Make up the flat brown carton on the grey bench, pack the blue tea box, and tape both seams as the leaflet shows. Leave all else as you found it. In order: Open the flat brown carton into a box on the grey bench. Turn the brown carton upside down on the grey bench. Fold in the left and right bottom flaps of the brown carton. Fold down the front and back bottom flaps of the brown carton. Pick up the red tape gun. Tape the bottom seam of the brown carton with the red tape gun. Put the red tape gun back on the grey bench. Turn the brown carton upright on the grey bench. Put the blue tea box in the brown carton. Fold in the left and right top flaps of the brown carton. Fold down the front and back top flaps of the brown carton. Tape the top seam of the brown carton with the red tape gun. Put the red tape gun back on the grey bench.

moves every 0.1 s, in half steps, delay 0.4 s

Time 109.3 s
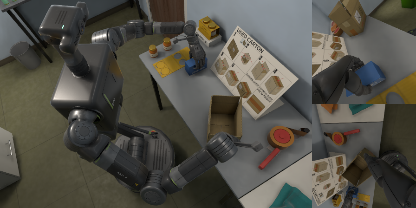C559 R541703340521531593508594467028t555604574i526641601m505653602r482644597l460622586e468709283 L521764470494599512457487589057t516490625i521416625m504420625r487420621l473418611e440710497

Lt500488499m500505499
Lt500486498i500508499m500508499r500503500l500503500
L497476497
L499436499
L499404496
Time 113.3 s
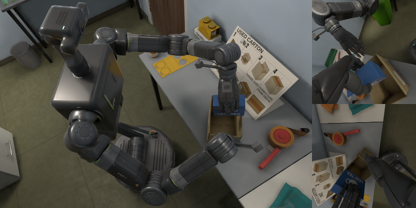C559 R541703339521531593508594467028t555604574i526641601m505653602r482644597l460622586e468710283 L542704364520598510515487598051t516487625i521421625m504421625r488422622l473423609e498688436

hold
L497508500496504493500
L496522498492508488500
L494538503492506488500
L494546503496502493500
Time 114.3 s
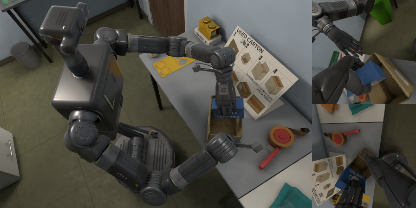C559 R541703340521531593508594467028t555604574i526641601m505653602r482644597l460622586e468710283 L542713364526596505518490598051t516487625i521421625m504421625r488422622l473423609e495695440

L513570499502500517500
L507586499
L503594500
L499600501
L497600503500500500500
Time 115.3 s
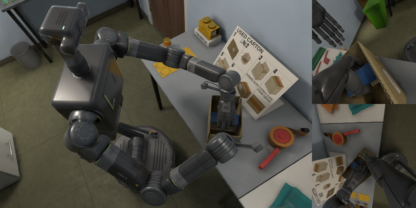C559 R541703339521531593508594467028t555604574i526641601m505653602r482644597l460622586e468710283 L543750364507599509520490597051t516487625i521421625m504421625r488422622l473423609e490707432

Lt500501500i500499500m500499500r500499500l500499500
Lt500501500i500498500m500498500r500498500l500498500
Lt500501500i500498500m500498500r500498500l500497500
Lt500502500i500497500m500498500r500497500l500497500
Lt500505500i500495500m500494500r500493500l500493500
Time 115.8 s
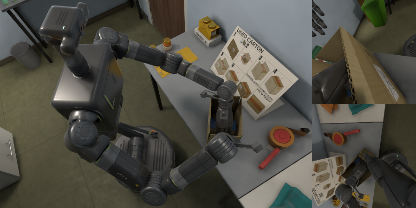C559 R541703339521531593508594467028t555604574i526641601m505653602r482644597l460622586e468710283 L543762364507599509520490597053t516488625i521421625m504421625r488421622l473423609e488710430

Lt500508500i500491500m500491500r500489500l500487499
Lm500492500
hold
Lt499501500
hold
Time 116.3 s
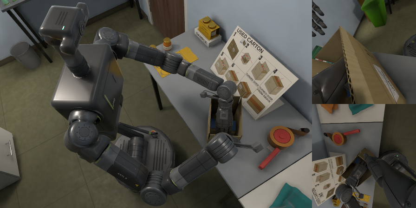C559 R541703339521531593508594467028t555604574i526641601m505653602r482644597l460622586e468710283 L543762364507599509520490597062t516493625i521415625m504415625r488415622l472417609e488710431

L500492503
L499458501
L499418501
L497394503e522460518
L497392503
L499394501
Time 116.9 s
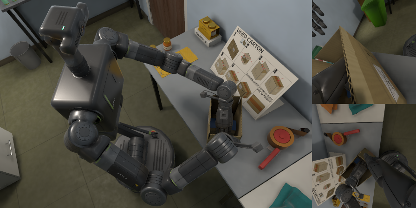C559 R541703339521531593508594467028t555604574i526641601m505653602r482644597l460622586e468710283 L543762364507599509520490597073t515498625i521409625m504409625r488408622l472408608e488710431

L499394501
L499394501
L497402503
L497434500
hold
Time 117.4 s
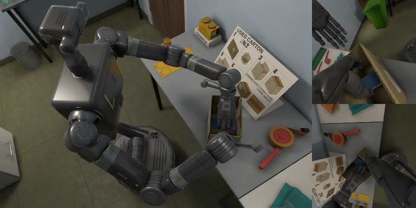C559 R541703339521531593508594467028t555604574i526641601m505653602r482644597l460622586e468709283 L543736364507599509520490597073t515498625i521409625m504409625r488408622l473408608e493700434

hold
hold
hold
L497498503t500499500l500501500
Lt517491501i501491499m500496500
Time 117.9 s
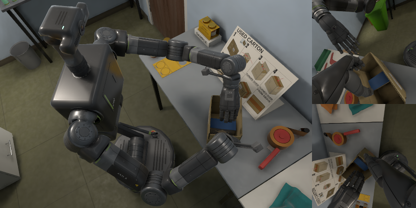C559 R541703339521531593508594467028t555604574i526641601m505653602r482644597l460622586e468709283 L543720364507599509520490597073t515498625i521409625m504409625r488408622l473408608e496693433

Lt545466494i502476494m500485500r499490499l499498500
Lt556441477i504459482m500460494r498479496l495488495
Lt537424459i505460476m500451484r496459485l492480489
Lt500429455i504475482m501461482r496463483l490477483
Lt484454469i502489490r497475485l492480482
Lt482478485i501494494m500490491r499490492
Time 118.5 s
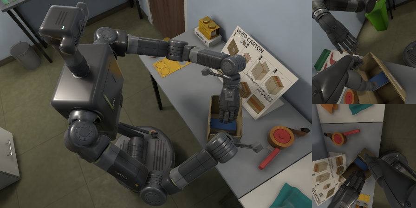C559 R541703339521531593508594467028t555604574i526641601m505653602r482644597l460622586e468709283 L543720364507599509520490597065t558469620i523385619m504391626r487398621l471405607e496694434

Lt491493496m500493493r499492492
L498496504500498503500t495498500
R497500503 L503486511498482518500
R498502504 L508476520495464535500i500500499
R498504504501500499500 L511472526493456545500
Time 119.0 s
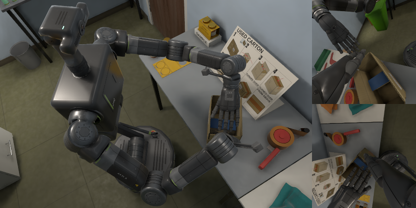C559 R541703339521531593508594467028t555604574i526641601m505653602r482644597l460622586e468709283 L543720364507599509520490597029t558397574i527357598m504349605r483359602l460378586e496694434

R501504504 L509472527493454548500t500499499
R500504503 L508472526493454551500
R498502504503500500500 L508472528495454549500
R498502504 L508474528493454548500
R498502504 L508474528493454548500t501500500
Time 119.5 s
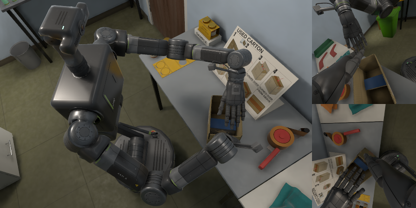C559 R541704340521530593508594468028t555604574i526641601m505653602r482644597l460622586e468710283 L544716367481598504498496600030t555397575i527357597m504347602r482355598l460377585e496692433

R498504504 L506478527493454548500
R498506504501498499500 L505480528493454548500
R497504503 L504482527493456548500
R497504503 L504482524496456548500t498500500e491516534
R499502501 L505484523500454547500
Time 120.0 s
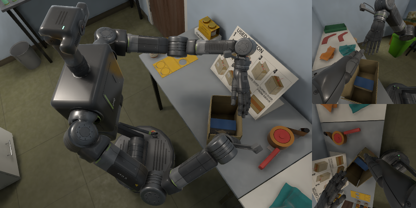C559 R542706340521529594508595469028t555604574i526641601m505653602r482644597l460622586e467711284 L545708374441578479456492590029t557396574i527357596m504347602r482355598l460377585e497691437

R500504503503500500500 L505486523507452545500t500500501
R500504503 L502486523512452544500t499499500
R498504504 L502488520513452546500t498499500
R497502503 L502490520513450546500t500499500
R497504503501500499500 L502490517514452544500
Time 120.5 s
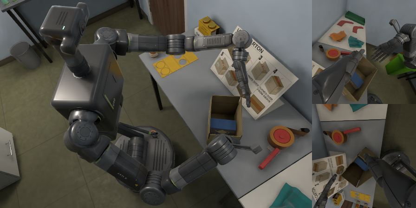C559 R542707341520527594509595471028t555604574i526641601m505653602r482644597l460622586e466712284 L546703379429550450432469566030t557397574i527357596m504347602r482355598l460377585e494696445

R499504501 L502490517514452544500t499500500
R499504501503500500500 L502492517513452546500t499500500
R500504503 L502492517513452546500t499500500
R500504503 L502492517514452544500
R499504501501500499500 L500492514514452544500
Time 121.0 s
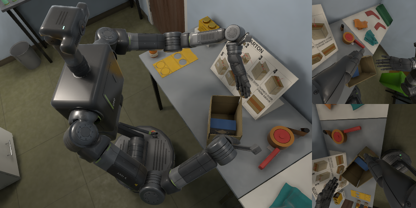C559 R542709341520526594509596472028t555604574i526641601m505653602r482644597l460622586e465714284 L548700383440531426430435530029t556396574i527357596m504347602r482355598l460377585e490699454

R499504501 L500492514514452544500
R499504501 L501492513513452546500
R499504501501500499500 L500496511513456543500
R499504501 L500516506509466533500
R499504501503500500500 L499540499505478520500
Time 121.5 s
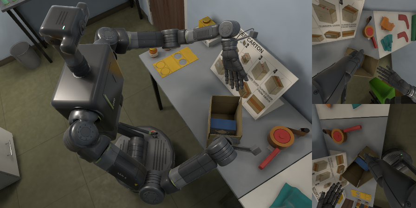C559 R542710342520524595509596473028t555604574i526641601m505653602r482644597l460622586e465715285 L550699386467522408456410495029t555396574i527357596m504347602r482355598l460377585e489699459

R499504501 L497564491503490509500
R499504501 L495572489e484528501
R499502501 L495550491
L497518497500500500500
hold
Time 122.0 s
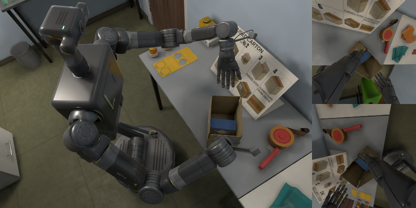C559 R542712342520523595509596475028t555604574i526641601m505653602r482644597l460622586e464716285 L551706387486522403482404480029t555396574i527357596m504347602r482355598l460377585e487701460

hold
L497496500
hold
R500496511 L495496489
R504496530 L491496470
R506500550497500500500 L488500450504500499500
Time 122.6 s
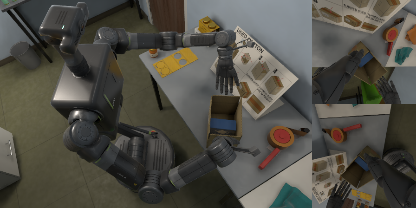C559 R542712342520523595509596475028t555604574i526641601m505653602r482644597l460622586e464716285 L550712385486522404483404480029t555396574i527357596m504347602r482355598l460377585e486704460

R510504560493502501500 L487504440509500497500
R511512564489502503500 L486512436511498497500
R510524562489502503500i501503496 L486524439511498497500
R509538558490502501500r500500501 L487538443510498499500m500503504
R509548550490502501500m500496504 L488550450510498499500m499504505
R508556540490502501500m500496505 L491560462510498499500m499504505
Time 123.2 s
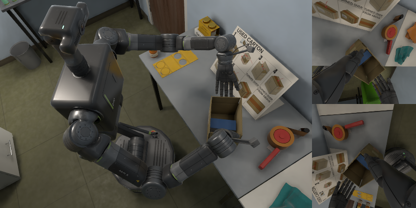C559 R544713352521527594509595471029t555604574i526641600m504655599r482645597l460622586e468715292 L549713376487527405482405476031t555396574i527357596m504344599r482355597l460377585e488704454

R504562527490502501500 L494564473510498499500m499504504
R500568511489502503500 L496568487510498499500m499504504
R499568496489502503500m500498503 L498570504510498499500m499502502
R495562483489502503500 L501562518513498499500m499501501
R492554472484502504500m499500500 L504554530517498498500m499498498
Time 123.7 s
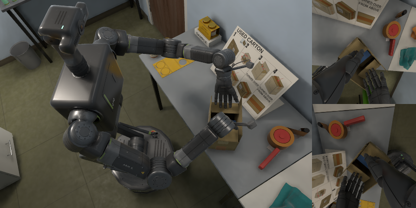C559 R547724364522538590506591459029t555604574i527641600m504654601r482645598l460622586e471716299 L547724364489538408480409464030t555396574i527357596m505345601r482355597l460377585e489706447

R492538472487502504500m499504495r500501499 L504540530514496498500
R495518483493502501500m499503496r500501498 L501522518507498499500m499497497r500499498
Rm499504495r500503496 L500508511m499496495r500499498
Rm499505494r500503496 Lm499496496r500498497
Rm499506493r500502497 Lm499495495
